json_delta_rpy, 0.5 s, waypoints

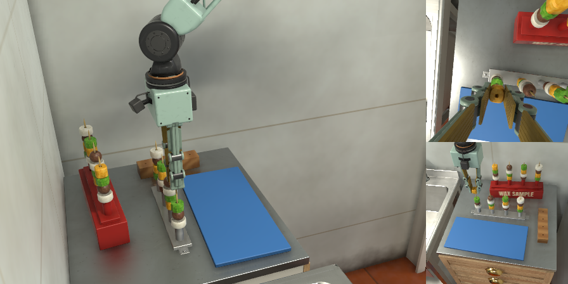R 359 750 1096, 0 -1 -100, 100 0 0, 28. Camera -581 931 1689, 85 -25 -47, -30 -95 -3

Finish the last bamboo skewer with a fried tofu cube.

{"arm": {"position": {"x": -0.3, "y": 1.4, "z": -47.1}, "rotation": {"roll": 0.1, "pitch": -0.2, "yaw": 0.0}, "grip": 0.13}}
